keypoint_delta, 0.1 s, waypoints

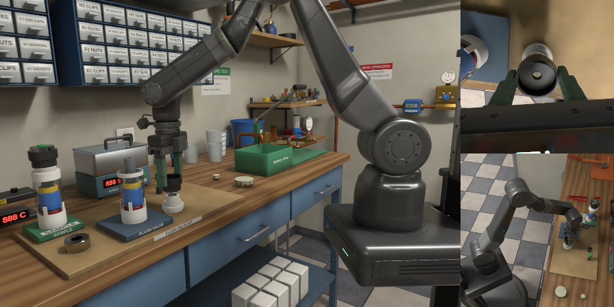R -163 222 801, 0 100 0, 43 0 90, 57. Base. Camera 321, -1 19 98, 100 3 0

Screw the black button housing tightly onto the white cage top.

R500512500504500509495500491 B500500500
